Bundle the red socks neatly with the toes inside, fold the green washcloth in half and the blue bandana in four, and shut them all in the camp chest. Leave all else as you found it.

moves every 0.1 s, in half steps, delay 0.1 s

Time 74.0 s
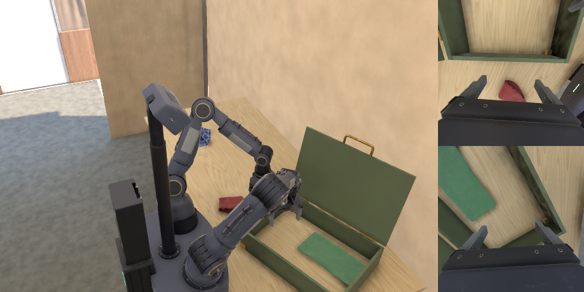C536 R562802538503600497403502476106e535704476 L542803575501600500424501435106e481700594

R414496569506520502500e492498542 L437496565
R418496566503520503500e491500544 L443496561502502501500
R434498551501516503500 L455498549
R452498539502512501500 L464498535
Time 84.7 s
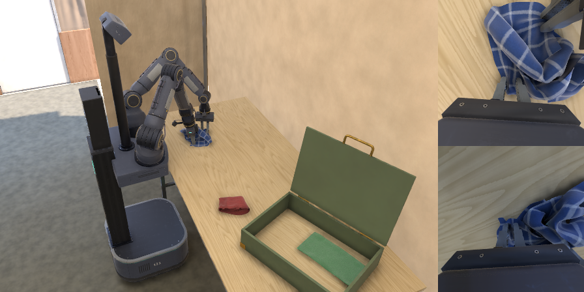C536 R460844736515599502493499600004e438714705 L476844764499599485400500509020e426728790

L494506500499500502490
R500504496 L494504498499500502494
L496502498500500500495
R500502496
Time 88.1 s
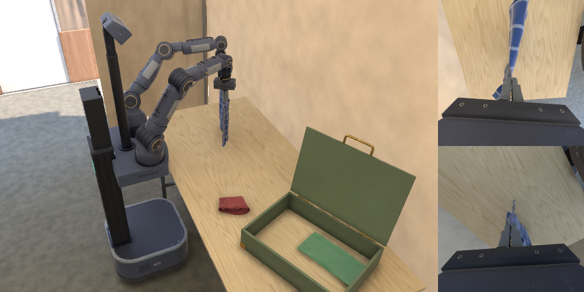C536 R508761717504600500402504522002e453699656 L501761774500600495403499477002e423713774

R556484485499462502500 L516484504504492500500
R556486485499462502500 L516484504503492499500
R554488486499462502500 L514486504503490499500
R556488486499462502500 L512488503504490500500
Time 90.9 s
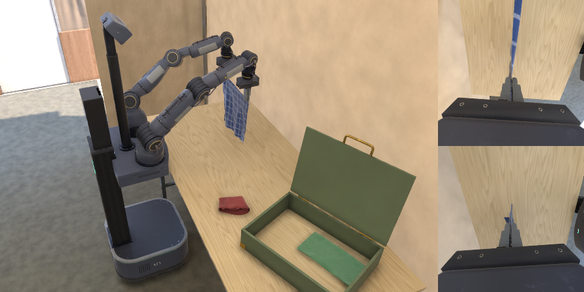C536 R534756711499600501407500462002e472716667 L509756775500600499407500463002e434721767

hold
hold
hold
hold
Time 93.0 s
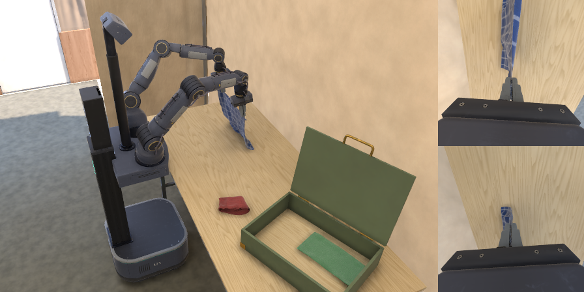C536 R528781709509599504408510463002e466708655 L502777772510599503408510463002e419710774

R406548460494500515500 L400552464496500516500
R413560464496500509500 L407564468495500511500
R419570466498502506500 L415574471497500507500
R424576468 L420580473
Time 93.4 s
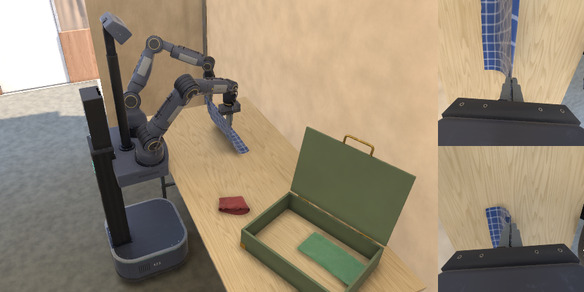C536 R510792702501600501407501463002e460703648 L482789764501600500407501463002e409704776

R428580470 L424582475
R430580471 L424584475
R430580471 L425584473
R433578469 L427582473
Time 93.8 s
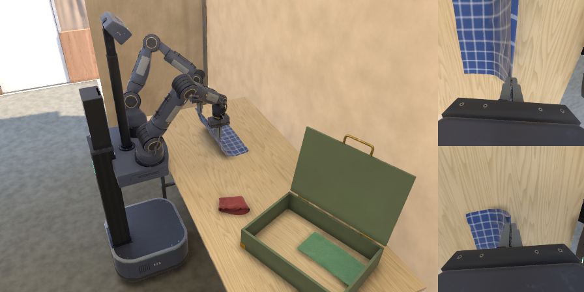C536 R495808696500600501407501463002e458702646 L467806759500600500407500463002e405702776

R432578471 L430582475
R443566476 L441570480
R454558481 L450564485
R463552485 L460556487
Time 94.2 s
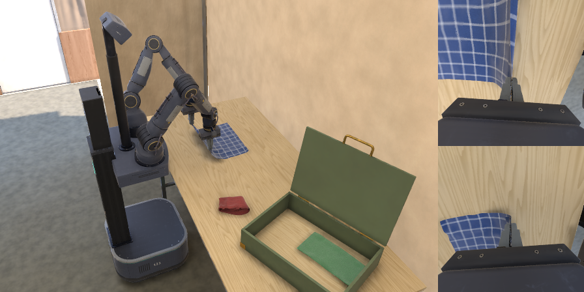C536 R484823691500600501407500463002e460703648 L455822754500600500407500463002e408703775

R467552486 L465554490
R469552485 L467554491e538520492
R471550486 L469554491
R473544487 L471548492
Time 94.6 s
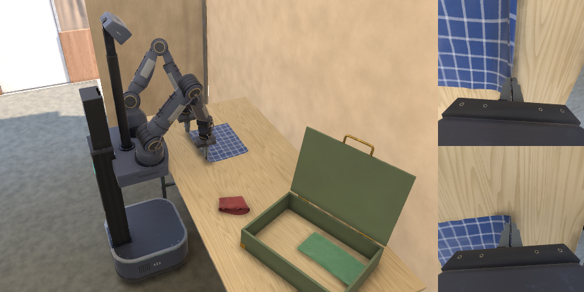C536 R478834689500600501407500463002e464706654 L449834751500600500407500463002e415707773

R475538487498500499509 L473542493500500500509
R479522489 L477524493
R480508490499502502520 L480510496502500501520
R482500492 L480500496
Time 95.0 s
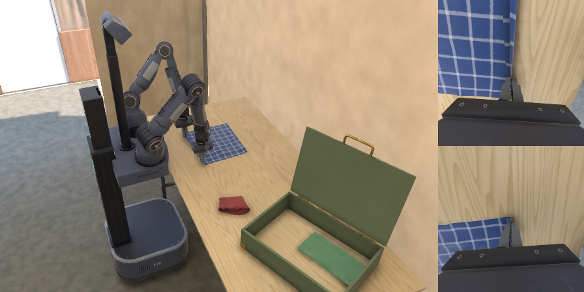C536 R474841688500600500407500462002e466709661 L445841750501600500407501463002e422710769

R483500493500502500532 L480500496500500500531
R483498495 L485498494500500500500
R483494493 L485496494
R489476495 L489478495
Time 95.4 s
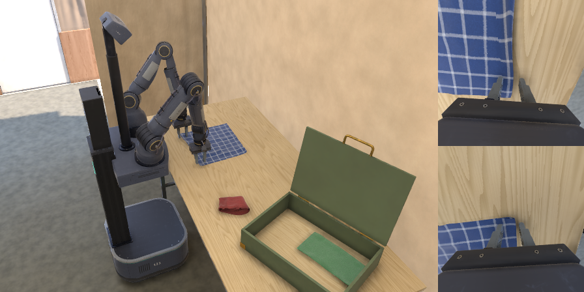C536 R471841686500600500407500463034e465708662 L442841749500600500407500463034e422709767

R496456498 L496456498
R513442505 L515440511
R533438514500500500514 L534438527500500500514
R560456523 L559458544
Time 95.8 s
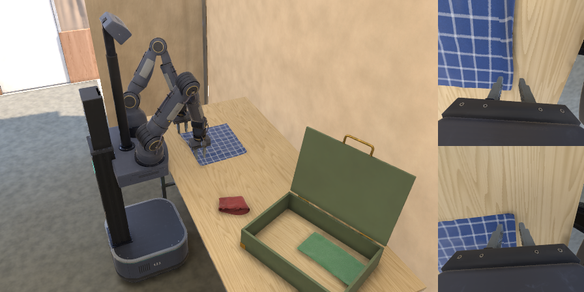C536 R472832687500600500407500463034e461704655 L443832750500600501407500463034e414705770

R577482528 L578482557
R586494532 L588494563
R580494531 L583494561
R562494524 L565494547
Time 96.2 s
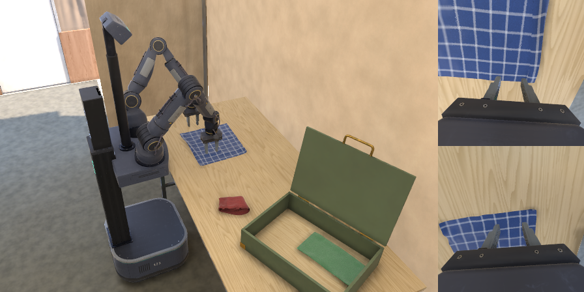C536 R489827693500600500407500463048e464706651 L460828762500600500407500463048e412708779

R545496517 L545496532
R525498508 L525496517
hold
R498498499
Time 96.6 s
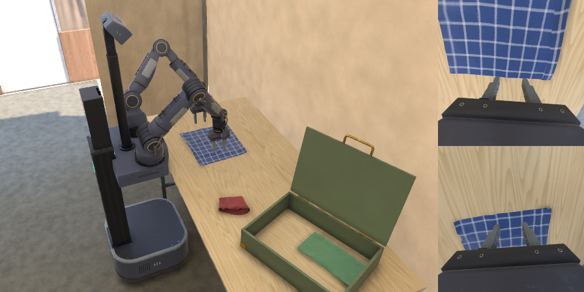C536 R497827696500600500407500463048e468710652 L469827768500600500407500463048e416712782

hold
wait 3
R497500501
hold
hold
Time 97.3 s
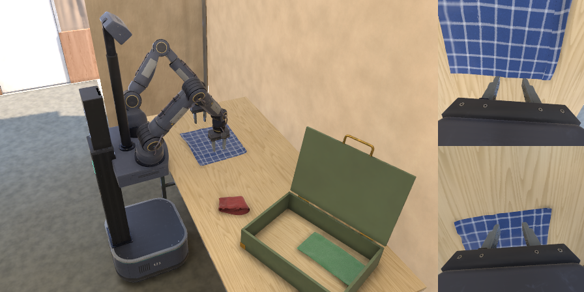C536 R497827696500600500407500463048e468710652 L469827768500600500407500463048e416712782

hold
R499514502 L501516503
R501532503 L505534504500502500500
R502550505500502500500 L508552508
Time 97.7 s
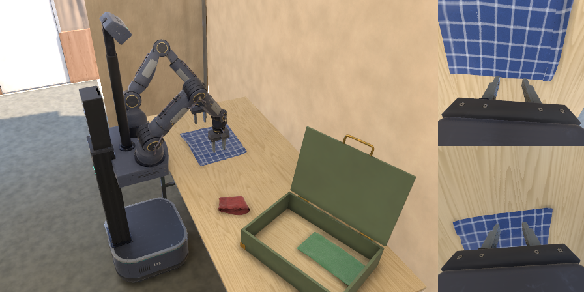C536 R497829697500600500407500463048e469710653 L469829769500600500407500463048e416712782

R504556506 L510556508500502500500
R500550504500502500500 L506548507
R499540502 L502538501
R497530501 L500532500
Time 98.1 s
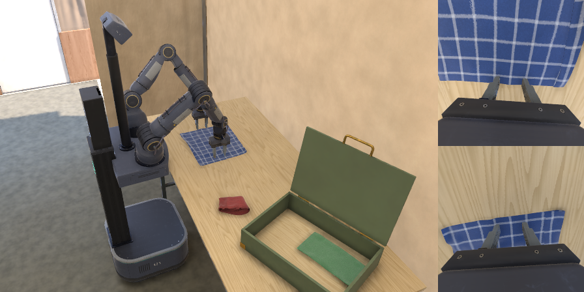C536 R498840698499600500406499465048e474716658 L471840770500600500406500465048e423719783

R500526500501500498490 L500526500501500498490
R500516500 L500516500
R500506500500500500481 L500504500500500500481
R502504501
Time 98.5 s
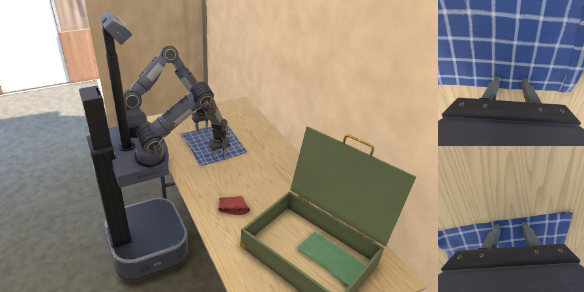C536 R498844698500600500406500465048e477719661 L471844770500600500406500465048e426722783

R502504501500500500490 L502504501500500500490
R500504500500500500490 L503504499500500500490
R502504501500500500490 L503504499500500500490
R503504499500500500490 L502504501499500497490
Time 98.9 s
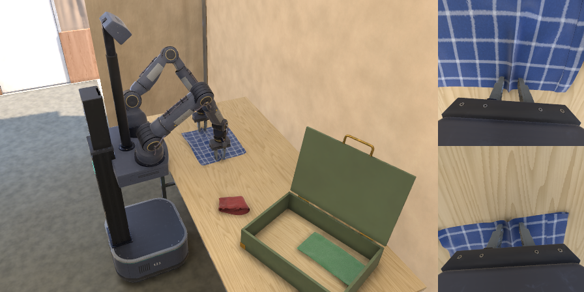C536 R499844698500600500406500465035e477720661 L471844770499600500407500464030e427723783

R503504499500500500490 L502504501498500499490
R500504500500500500490 L502504501500500500490
R500504500500500500490 L502504501500500500490
R500502500500500500490 L500502500500500500490
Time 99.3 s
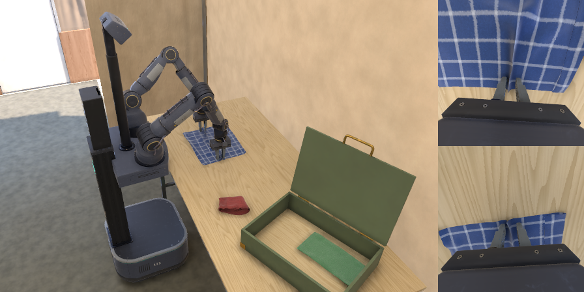C536 R499844698500600500406500465024e477720661 L472844771500600500407500465025e427723784

R500502500500500500490 L496500498500500500490
R499500497500500500490 L496500498500500500491
R497498497500500500495 L498498499500500500495
R498498499500500500493 L498498499500500500494
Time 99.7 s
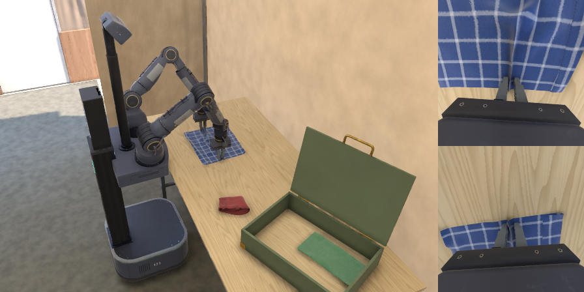C536 R500844698500600500407500464012e477720661 L472844771500600500406500465018e427723784

R498498499500500500495 L498498499501500498491
L498498499500500500494
L498498499500500500495
hold
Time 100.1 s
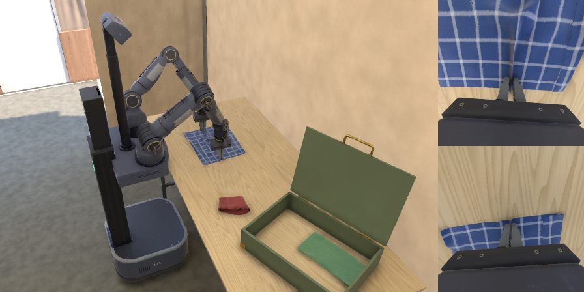C536 R499844698500600500407500464002e477720661 L472844771500600500406500465008e427723784

hold
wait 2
R498496499 L498496499
R498478499 L498478499
R500456500 L500454500
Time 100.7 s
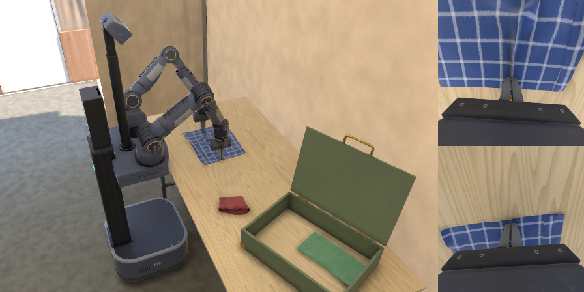C536 R500844698500600500407500465002e477720661 L472844771500600500407500465002e426722784

R502426501 L502426501
R504408502 L504408502
R509396504 L508396501
R517392505 L516392503
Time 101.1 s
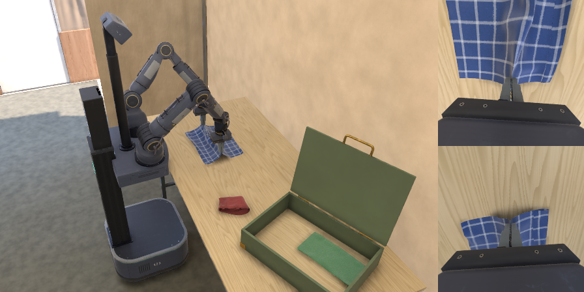C536 R500830699500600500406500465002e471712655 L473830771500600500407500464002e419715783

R526396506 L524396506
R536400508 L534400508
R551408513500498500500 L547408511500498500500
R561424515 L557422515
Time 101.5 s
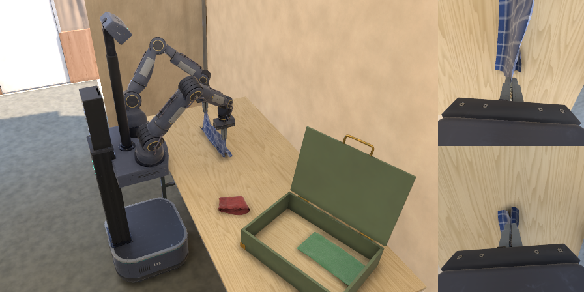C536 R506808700500600500407500464002e464706649 L478808772500600500406500465002e411709782

R558452516 L553452514
R547474513 L544474510
R526488506 L526488506
R508496501
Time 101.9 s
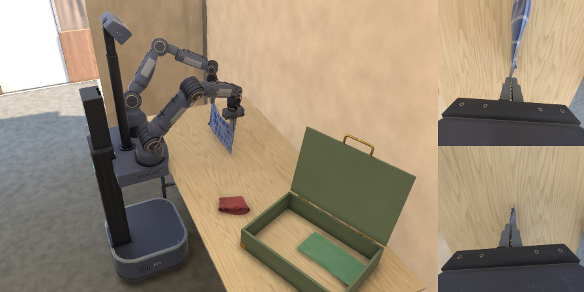C536 R517797703500600500407500463002e466708651 L489797775500600500407500464002e415711780

hold
hold
L498500499
hold
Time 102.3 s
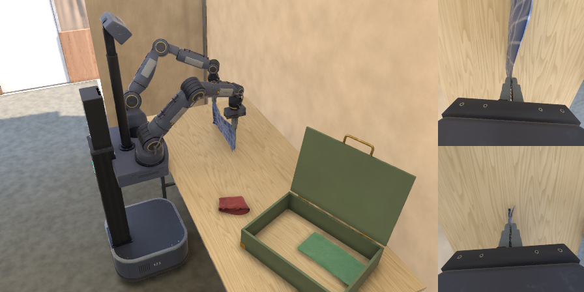C536 R519796704500600500407500464002e467708652 L490796775500600500407500464002e416711780

R498498499 L498500499
L497500501
hold
hold
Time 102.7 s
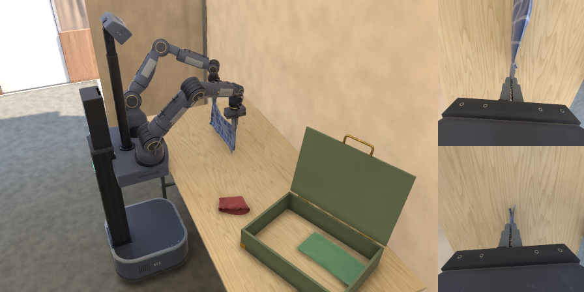C536 R519796704500600500407500464002e467708652 L490796775500600500407500464002e416711780

hold
hold
hold
hold
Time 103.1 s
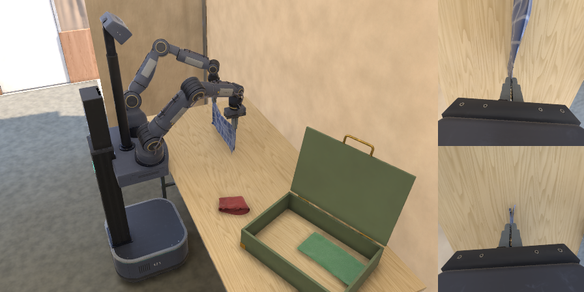C536 R519796704500600500407500464002e467708652 L490796776500600500407500464002e416711780

hold
hold
hold
hold
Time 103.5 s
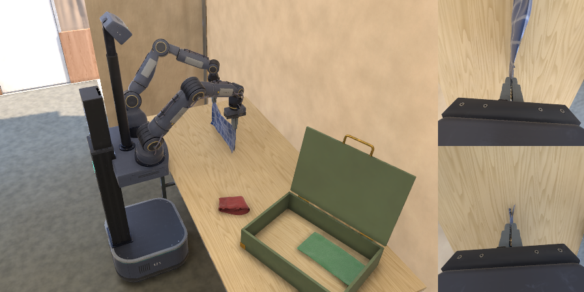C536 R519796704500600500407500464002e467708652 L490796776500600500407500464002e416711780

hold
hold
hold
hold
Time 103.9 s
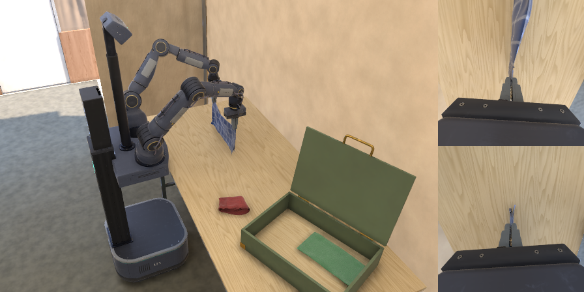C536 R519796704500600500407500464002e467708652 L490796776500600500407500464002e416711780

hold
hold
hold
hold
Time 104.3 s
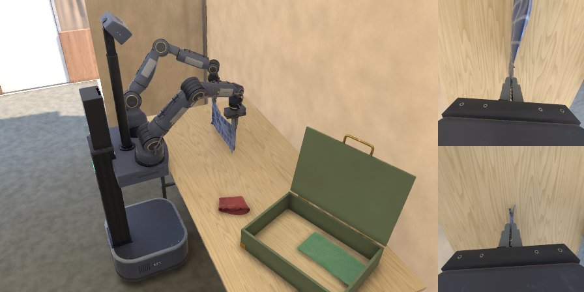C536 R519796704500600500407500464002e467708652 L490796776500600500407500464002e416711780

hold
hold
hold
hold
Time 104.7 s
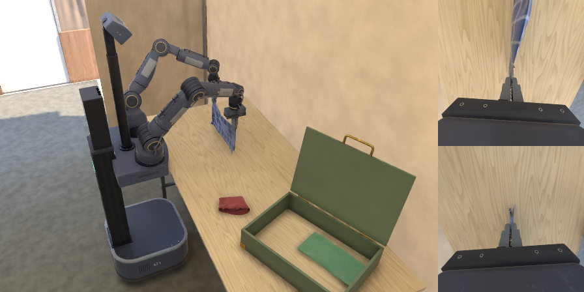C536 R519796704500600500407500464002e467708652 L490796776500600500407500464002e416711780

R496502498 L496502498
R493518497 L491518496
R484536491 L481536494
R462544482 L462544488
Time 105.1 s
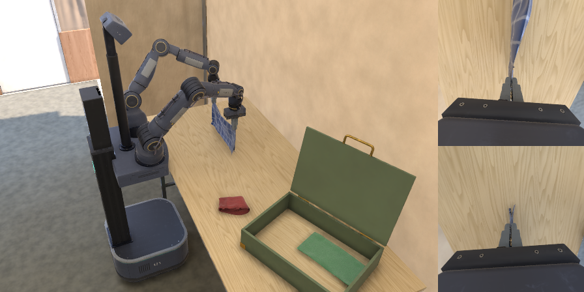C536 R518798703500600500407500464002e467709652 L490798775500600500407500464002e416711780

R439542474 L439544479
R419538470 L420538469
R410538467 L411536465
R413546465502498496500 L413546465502498496500
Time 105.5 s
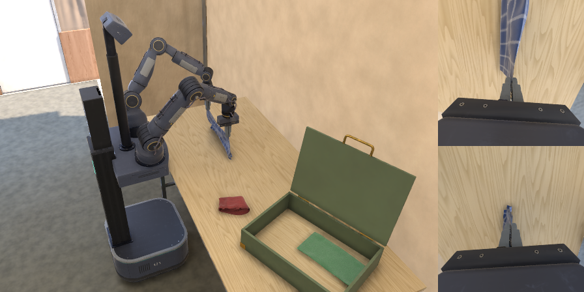C536 R507807699500600500407500464002e464706648 L478807771500600500407500464002e411708781

R418558468503498493500 L418558468503498493500
R424570470505500489500 L424568470505500489500
R429574472505500487500 L427574472505500489500
R433574474505500487500 L433574474504500486500
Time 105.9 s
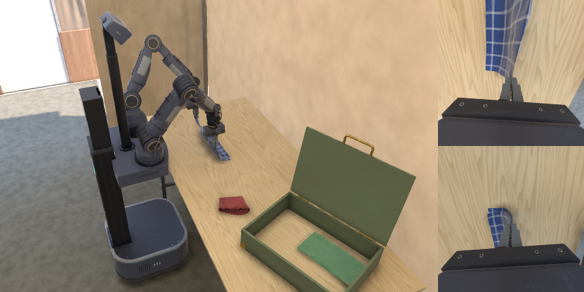C536 R490819692506600502407506463002e459702646 L461819764505600503407506463002e406704779

R442568478505500489500 L442570478504500486500
R452558484505500489500 L456560481505500489500
R463552489504500491500 L466550483503500493500
R472542490 L473542487502500494500
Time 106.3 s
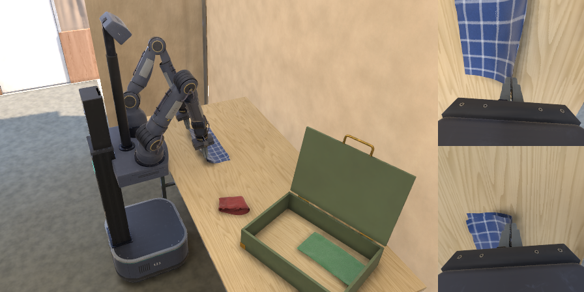C536 R478834687514599505408515463002e458702660 L449834760514599506408515463002e414704769

R480528491502500496500 L474534489
R488520493502500494524e440538633 L482522492502500496524e557542298
R493512495502500494500 L496508500502500494500e530540361
R498504499 Le510522441
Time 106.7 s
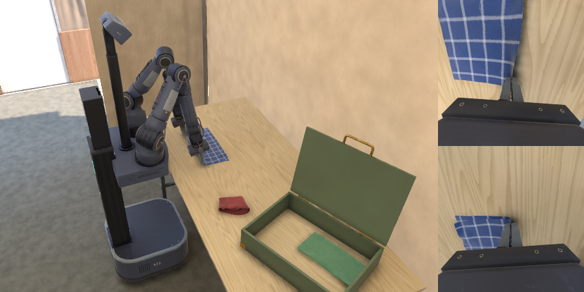C536 R473841685517598507409518464002e447707691 L444842757517598506408518464002e427709734

L502498501501500498500
hold
hold
hold
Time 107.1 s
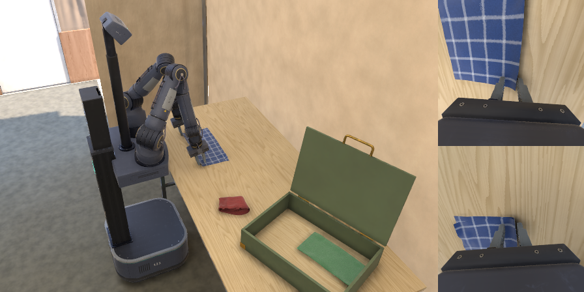C536 R473842685518598507409520464026e445709695 L445842758518598507409520464026e428711726

R486498496497502507500 L489496495498500506500e494486530
R479492493495500511500 L483488493495500511500e482470558
R480490491495500513500 L483488493495500513500e485478537
R480496491494500515500e590494343 L481498494494500515500e498502490
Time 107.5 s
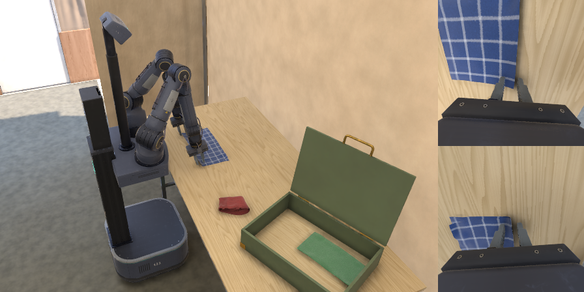C536 R471841685513599505408514463026e449706687 L443840757514599505408514464026e426708731

R487502490494500515500e574514375 L476508490495500517500e513520458
R480512491493500517500e552524437 L475514492495500517500
R481510494496500514500e534520465 L480510496495500513500
R488488497e512502457 L487488499
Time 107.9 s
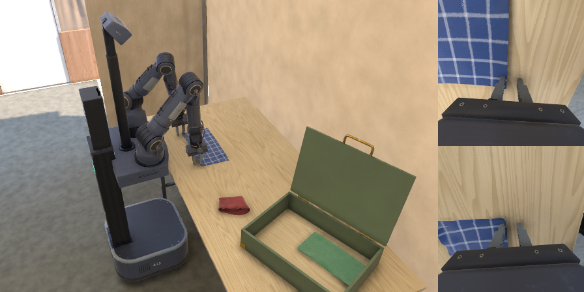C536 R467842683502600500407502463026e464707663 L438842755502600501407502464026e428711727

R496458500499498502500 L494458498499498502500
R503434503500494500500 L498434495500494500500
R511430511500488500538 L501430492500486500523
R522452520500478500500 L506452485500476500500
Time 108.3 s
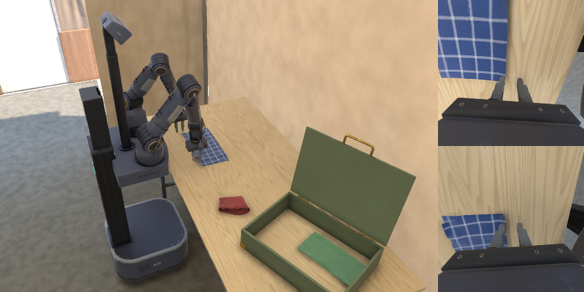C536 R467833683500600500408500461026e462705651 L438833754500600500408500461026e422708719

R533474529500468500500 L510474480500466500500
R537488531500464500500 L510488480500464500500
R537490531500464500500 L510490480500464500500
R535488530500464500500 L509488478500462500500
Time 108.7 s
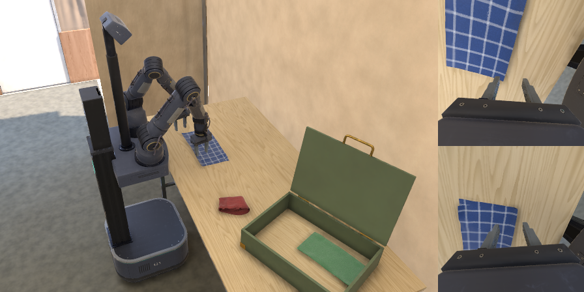C536 R474827689500600500419500441057e462704645 L440827751500600500420500440049e415708709

R536488528500466500500 L509488478500462500500
R535490530500466500500 L509490478500464500500
R536490533500464500500 L509490478500462500500
R534490534501464498500 L512490477500462500500
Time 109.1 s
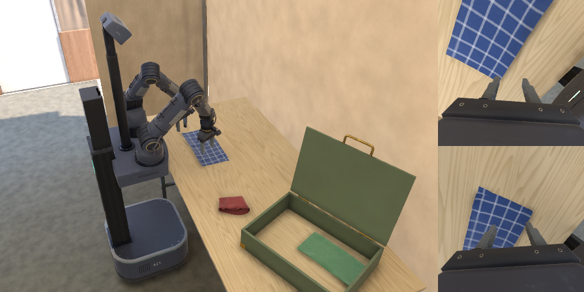C536 R482825695499600500437499422064e466708645 L442825746500600500439500420049e412711700

R527492535501464498500 L512492477500464500500
R522494540500464500500 L515496474500464500500
R518498545500464500500 L517498475500464500500
R513500547500464500500 L522500473498464499500
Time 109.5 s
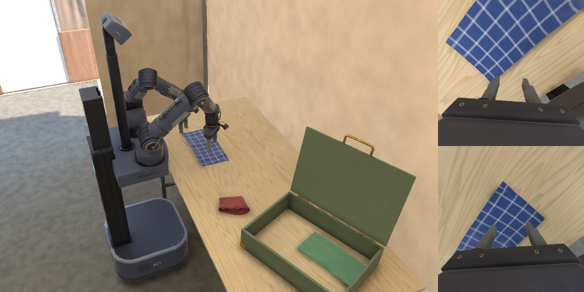C536 R488824703499600500460500408064e471712647 L446824740500600501463501407049e410715692

R505502550501462498500 L522504473498464499500
R502504551501462498500 L525504471500464500500
R502504553500464500500 L526504470500464500500
R504504554500464500500 L526504470500464500500
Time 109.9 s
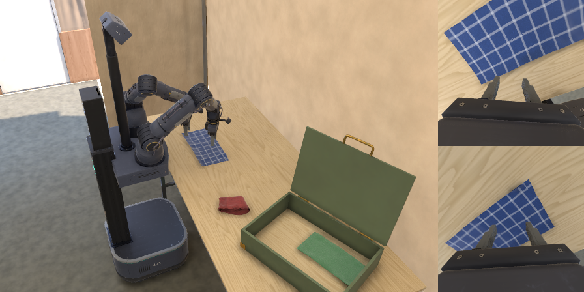C536 R490825713500600500486500401064e475716653 L451825735500600501489501401049e409721686

R502504553500462500500 L525506471498464499500
R500504552501464498500 L523504471498466499500
R502504553501464498500 L525504471500466500500
R502504551500464500500 L523504471500466500500
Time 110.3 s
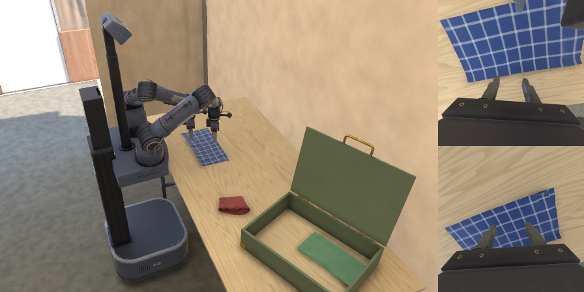C536 R491826725500600500513500401064e479722660 L457826728500600500515500401049e409726682

R502504546500468500500 L522504474501468498500
R501504535500474500500 L517504479500476500500
R498502525501482498500 L513502486498484499500
R499500513500492500500 L505500493498492499500
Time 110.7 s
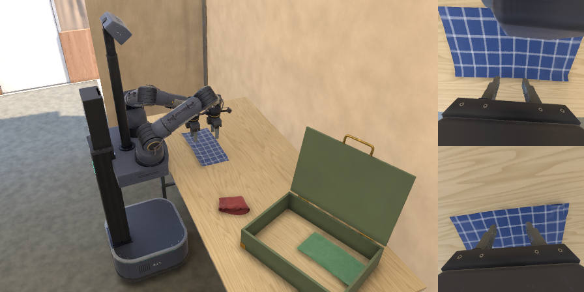C536 R491827733500600500535500406064e481727667 L462827723499600501535501406049e409731678

hold
hold
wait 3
L497498503
hold
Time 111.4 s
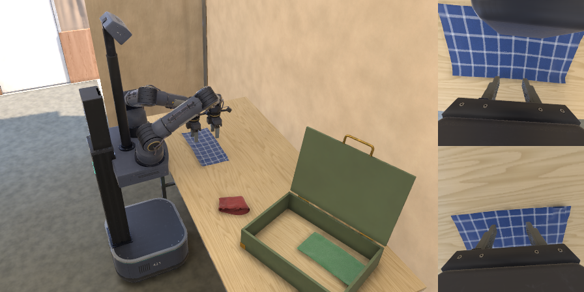C536 R491827734500600500537500407064e481728668 L462827723500600500537500407049e409731678

hold
hold
R497516501501498498500 L500516500500498500500
R499534502501496498500 L504534502
